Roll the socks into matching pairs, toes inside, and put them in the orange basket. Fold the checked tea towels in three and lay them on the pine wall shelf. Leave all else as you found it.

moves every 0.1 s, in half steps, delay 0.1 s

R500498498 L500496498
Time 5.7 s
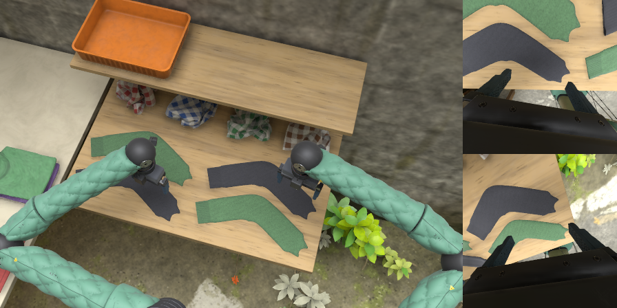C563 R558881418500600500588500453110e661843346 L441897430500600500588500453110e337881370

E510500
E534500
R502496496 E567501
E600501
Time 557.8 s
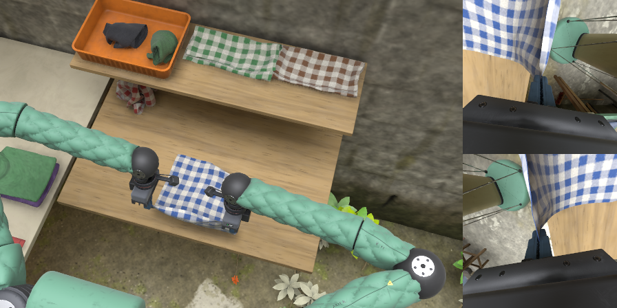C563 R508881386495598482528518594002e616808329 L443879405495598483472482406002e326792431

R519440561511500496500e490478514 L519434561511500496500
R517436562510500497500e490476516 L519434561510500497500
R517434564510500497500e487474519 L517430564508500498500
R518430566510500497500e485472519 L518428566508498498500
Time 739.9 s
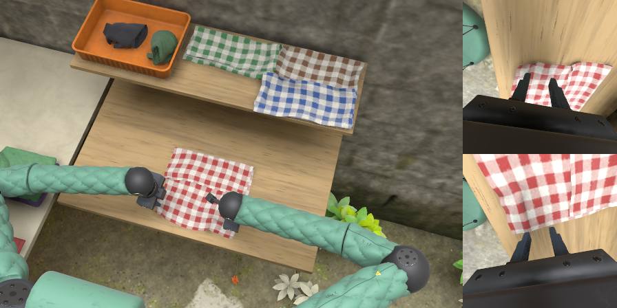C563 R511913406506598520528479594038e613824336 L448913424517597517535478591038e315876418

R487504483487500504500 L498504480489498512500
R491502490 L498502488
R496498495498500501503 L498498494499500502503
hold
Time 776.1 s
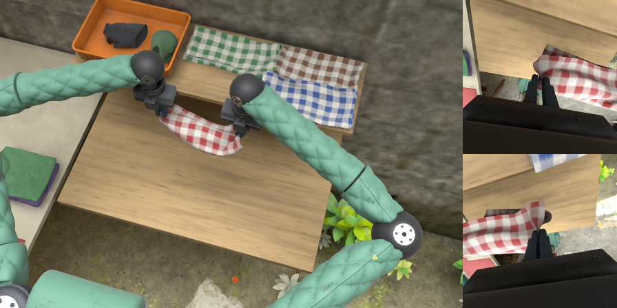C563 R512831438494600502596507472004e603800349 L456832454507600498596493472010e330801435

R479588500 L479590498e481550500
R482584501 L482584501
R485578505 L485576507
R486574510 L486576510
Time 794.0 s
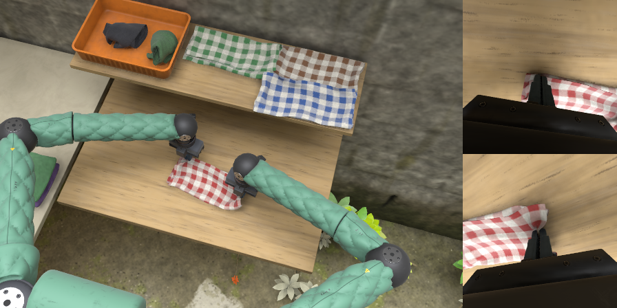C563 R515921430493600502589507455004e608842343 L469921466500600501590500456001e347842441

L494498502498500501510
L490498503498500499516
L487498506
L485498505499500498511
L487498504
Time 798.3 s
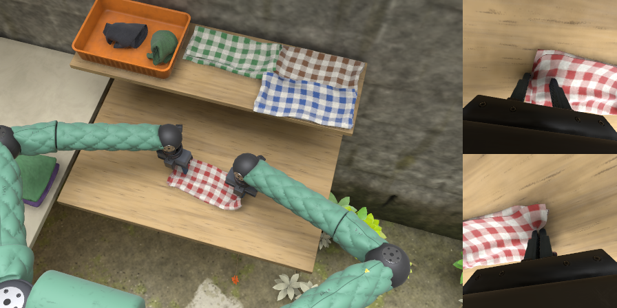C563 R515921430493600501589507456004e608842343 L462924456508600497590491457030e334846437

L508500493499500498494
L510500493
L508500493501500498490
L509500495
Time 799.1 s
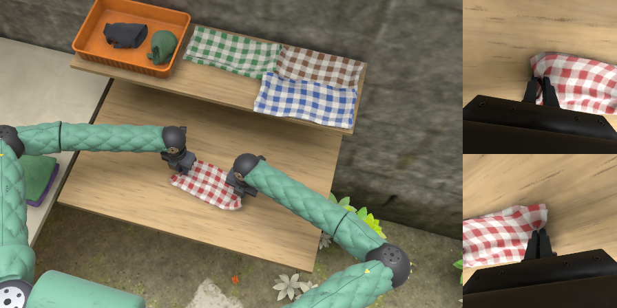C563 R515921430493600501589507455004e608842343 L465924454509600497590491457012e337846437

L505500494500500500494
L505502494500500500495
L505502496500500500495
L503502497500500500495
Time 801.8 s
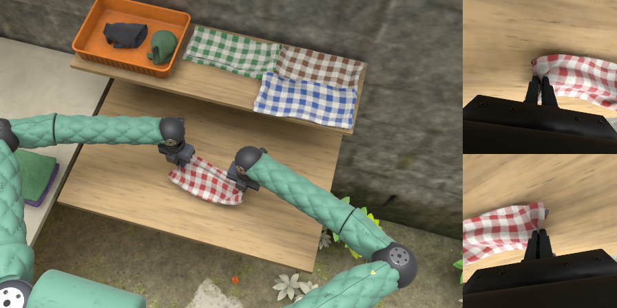C563 R516905429493600503591507460004e610835341 L464905452507600498591493460008e336838438

R495420491499492498500e497466509 L489418478500494500500
R494420494500494500500e498464507 L490418480500494500500
R494418494500494500500 L490418480500494500500
R495418491500494500500 L489418478498494501500
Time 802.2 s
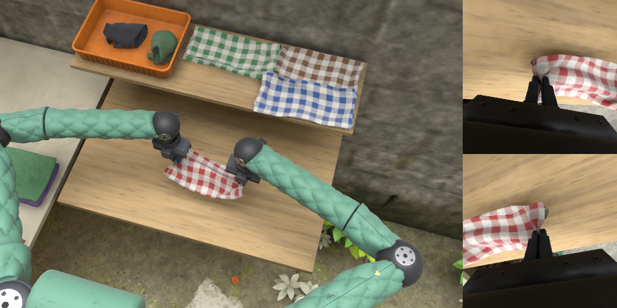C563 R515888428493600503593507465004e611827340 L462888448507600499593493464008e333830438

R495418491500494500500 L489420476498494501500
R494416494500494500500 L491414478500494500500
R494414494499494498500e491464513 L492416480500494500500
R496418493499494498500e493466511 L493418485498494501500e504464501
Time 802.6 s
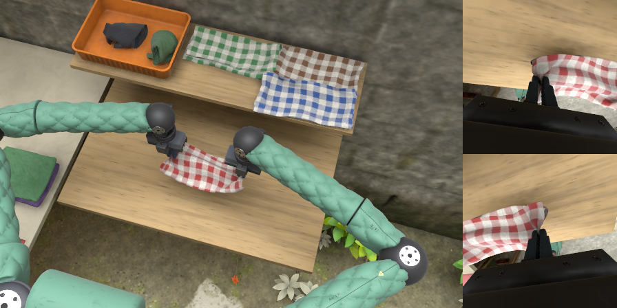C563 R514871426493600503595508469004e612821339 L460871443507600499595493468008e331822437

R496414495500494500500e492466509 L493416490498494501500e506456500
R498412499e491466511 L497410497
R497414503e490466514 L498414499
R498414507 L499414504
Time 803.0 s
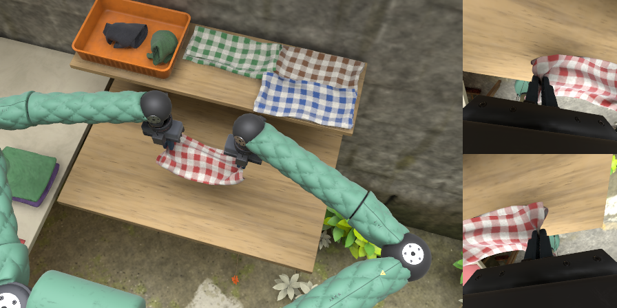C563 R514854426493600502596507472004e611812340 L460854442507600498596493472008e330813437

R499412511 L501412510
R503410516 L503410518
R504414520 L504414520
R505418522e482468522 L505418522
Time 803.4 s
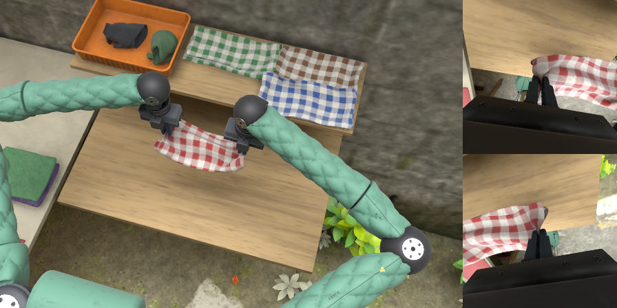C563 R515836429493600502596507472004e609805342 L460836445507600498596493471008e332805436

R505420524e478466525 L503422524
R506426527e478470525 L504428528
R506432534 L509432535
R510438547 L512438546
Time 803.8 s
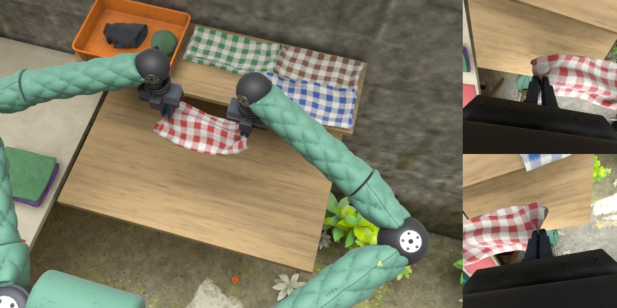C563 R516820435493600502596507472004e605797345 L462820451507600498596493471008e336798436

R515446556 L514446554e537478505
R514456552 L513456550
R510468539 L510468539
R503482518 L504484520
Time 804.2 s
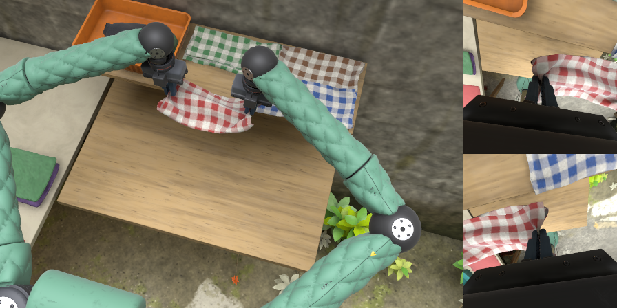C563 R519810446493600502596507472004e600792351 L465810462507600498596493472008e342792437

hold
R499496496
hold
hold
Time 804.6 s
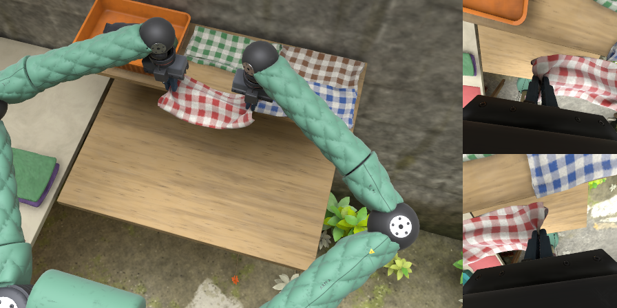C563 R520809447493600502596507472004e599791352 L465809463507600498596493471008e343791437

hold
hold
hold
R501496510 L503496510501500502500
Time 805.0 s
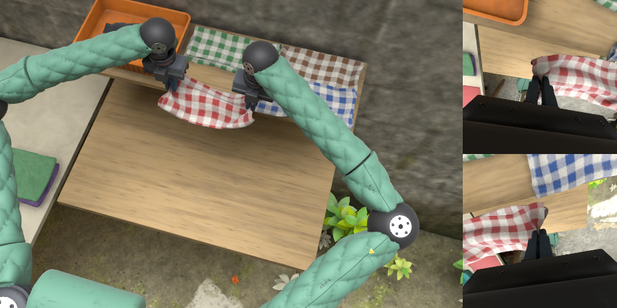C563 R520809448493600502596507472004e599792352 L465809464507600498596493471008e343791437

R505496524 L507494523501500504500
R512498540 L512496538502500506500e534474500
R516498552e473500535 L515498550502498506500e539464498
R516496554e471498536 L516494554504498505500e547476502
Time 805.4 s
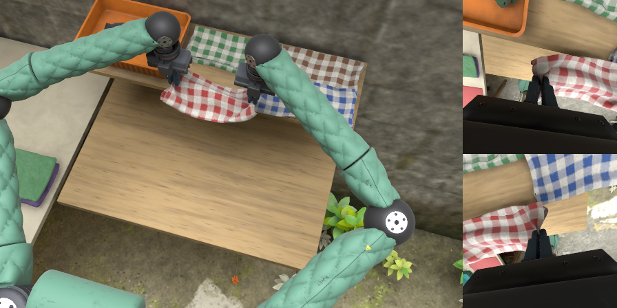C563 R522809454493600502596507472004e597792355 L467809470504600499596496472008e347789437

R516494552 L516496554504500505500e555494508
R514498554501500498500 L516498554504500507500e562498510
R516500558 L518500557505500511500e566482505
R516504560499498496500 L518506559506500513500e571470499
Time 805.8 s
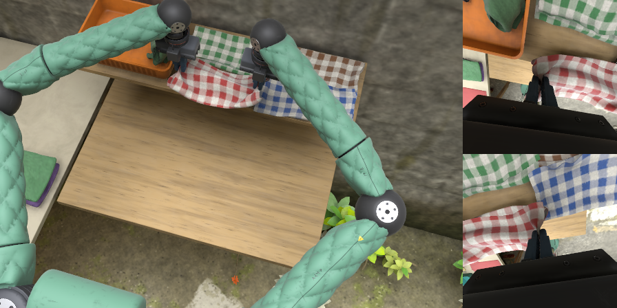C563 R526809466494600502596507472004e593790360 L471809482499600500596501472008e355784437

R518508557 L518510557506500513500e573480501
R515510548501500496500 L515512548506500513500e568498504
R511512536 L509516537504500513500e562506506
R504516520501500496500 L504520520504500511500
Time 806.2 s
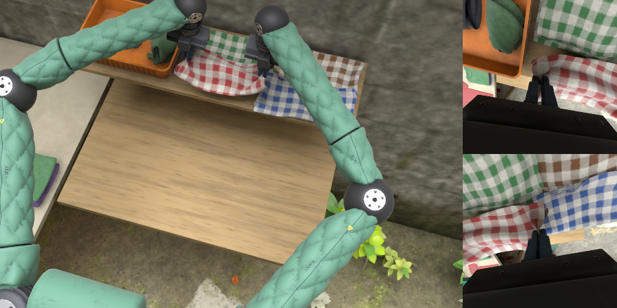C563 R529812478496600501596504472004e586790367 L475812494489599503595512472008e366778437

R500520506501500496500 L500524506505500509500
R496524501499500496500 L498530501504500507500
R496526501499500496500 L498534501502500508500
R496528501499500496500 L498534501502500508500
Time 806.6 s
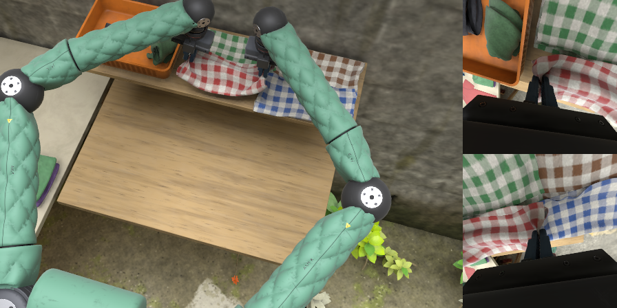C563 R530816480498600501596502472004e585792368 L475817496483598505594518473008e371779437

R496526501499500496500 L498532501502500508500
R496522501 L498526501
R496516499 L499522498501500502500
R495514497 L497516497e521516506
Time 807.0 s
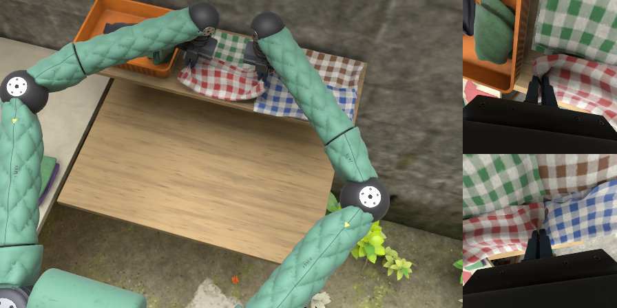C563 R530822481500600500596500472004e585794369 L476824496478597507593523473008e372782438

R495512497 L497516497e518514505
R496512499 L498514499
R496508499 L499514498501500502500
R496506499 L499508498
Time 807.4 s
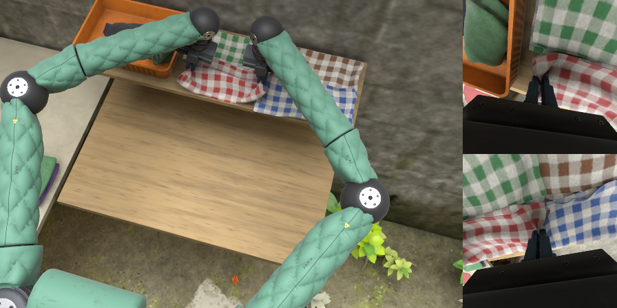C563 R529825481500600500596500472004e586796369 L476828496477597507593523473008e372783439

R498504499 L498506499
hold
hold
hold
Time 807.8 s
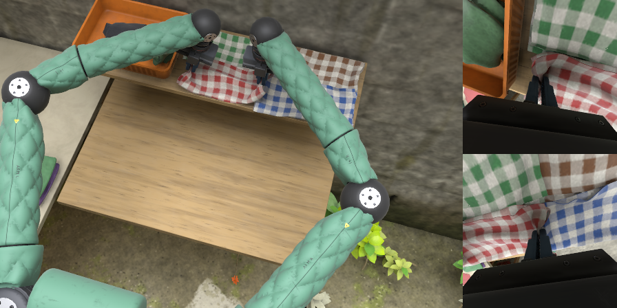C563 R529827481500600500596500472004e586797369 L476830496476597507593525473008e373784439

hold
R495496497
L497496497
R495496497
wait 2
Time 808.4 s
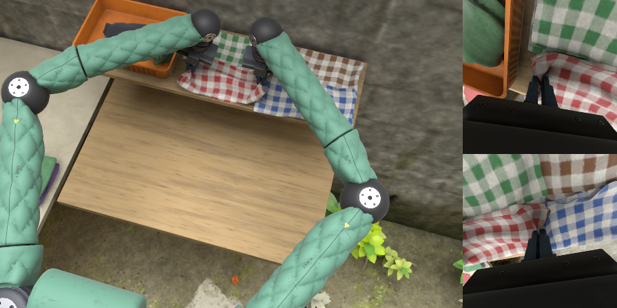C563 R529827481500600500596500472004e586797370 L476830496476597507593525473008e373784439

R498500499 L498504499
R499504498500500500510 L496508499499500498507
R503504497499500498506 L494508500
R507500496499500498516 L492502500500500500510
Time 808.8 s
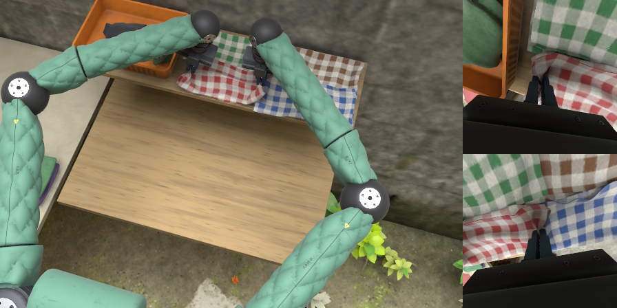C563 R529828481500600500596500472004e586797370 L476832496477597507593524473008e372784439

R508496493499500498500 L489498499
R512494492499500496526e492498507 L487496500501500502500
R514494492 L487496500
R517494493501500496526 L487498500500500500505
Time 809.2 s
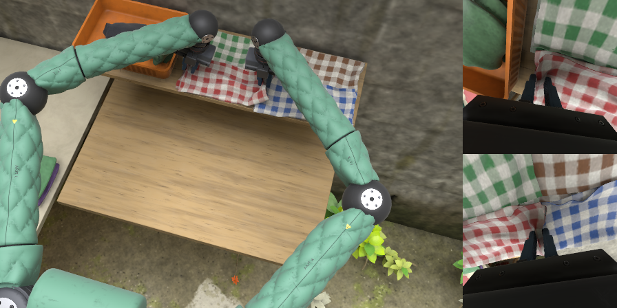C563 R532828480501600499596498472014e587797368 L474832497476597507593525473018e371785439

R517498493 L488498502500500500500
R517498493499500496510 L488498502501500502505
R515498493
R513494494499500498500 L494496500
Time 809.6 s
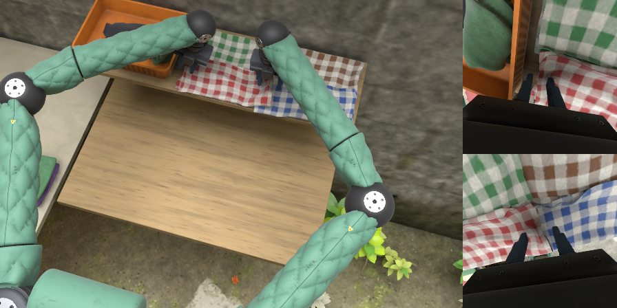C563 R536828479504600499596496472050e588796367 L472832497475597507593526473028e370785439

R510490493 L496492499
R508486493 L495486497
R506480494 L496478495
R506476494 L497472497e523494499
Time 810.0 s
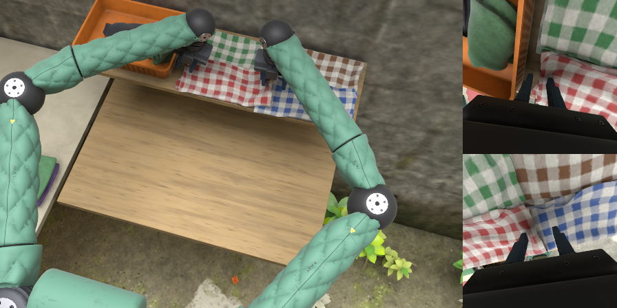C563 R539826478505600499596495472050e589796365 L472831497475597507593526473028e370784439

R504472493 L499468496e525474492
R502470493 L501466496e526468490
R500480494 L500476494e525482494
hold
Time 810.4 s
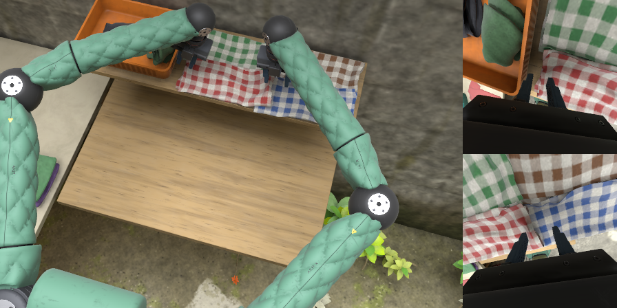C563 R540821477505600499596495472050e590794364 L472825497475597507593526473028e370778437

hold
R496498501
hold
hold
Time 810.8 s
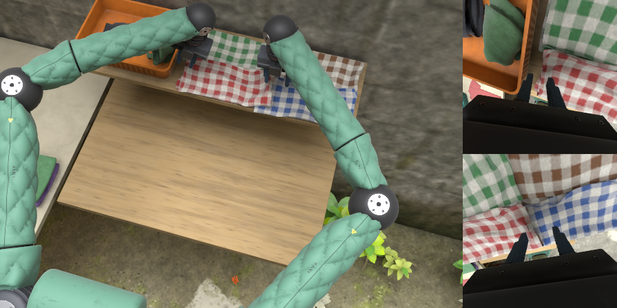C563 R540821477505600499596495472050e590794364 L472825497475597507593526473028e371776436

R500484494500500500503 L502496493499500498497
R505472490501500502506 L508500491499500496490
R511460482501500504500 L514504490498500494500
R515454473501500504504e503476489 L516510491498500494494
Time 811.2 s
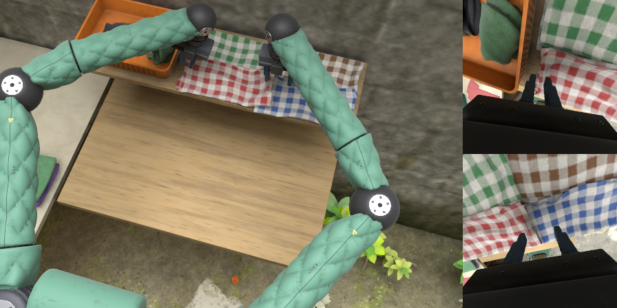C563 R541818476504600499596496472056e590793364 L473825496477597507593524473018e371777437

R516452464501500504500e508470479 L516512491500500492500
R516452455501500504504 L512512490500500492497
R513460448e517490474 L504512493498500494500
R514462437501500502504e521474460 L503518495498500494500
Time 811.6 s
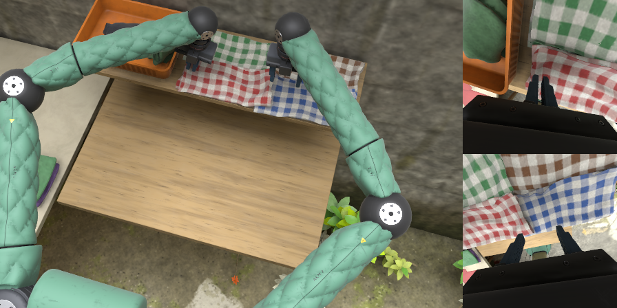C563 R545809468501600500596499472064e594788357 L477828494481598506594519473007e371779437

R512466423e525474453 L501520498
R511468413e530488449 L499522496499500496500
R508474422 L499516496
R503482443 L499512498499500498503
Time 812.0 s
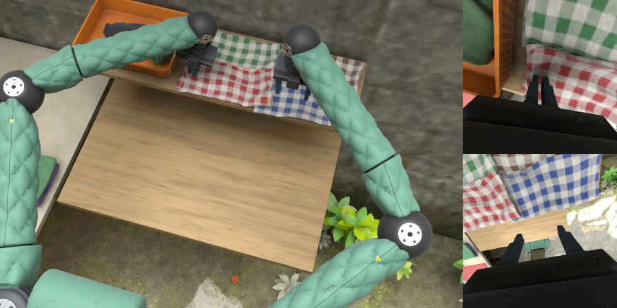C563 R549803452500600501596500472068e602782344 L478833494484599505595517472007e370782438

R498492467 L498506501499500498503
R497496489498500501503 L496502501499500498503
L496498499
L495498497500500500496
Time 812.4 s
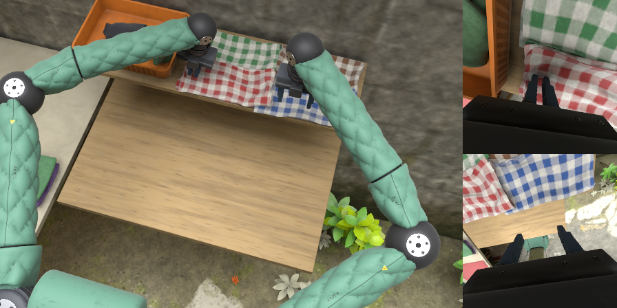C563 R549802447500600500596500472068e605783338 L478834494485599504595515472010e369783439

hold
hold
hold
L498496499
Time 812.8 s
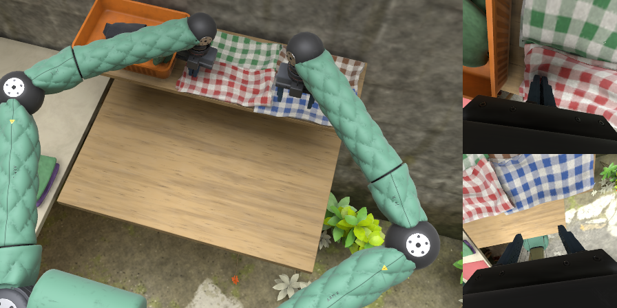C563 R549802446500600500596500472071e605783338 L478834494485599504595516472003e369783439

hold
hold
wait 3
L497498497
L497500497
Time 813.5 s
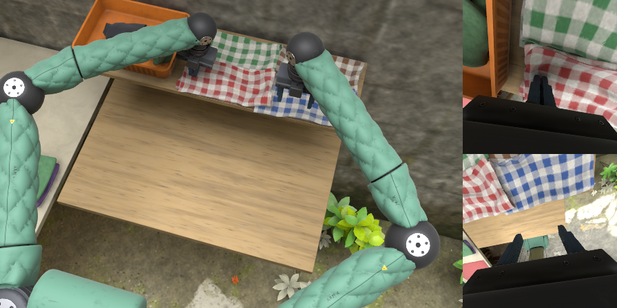C563 R549802446500600500596500472071e605783338 L478834494485599504595516472003e370783439

L498502499
L496502499
hold
L495500497
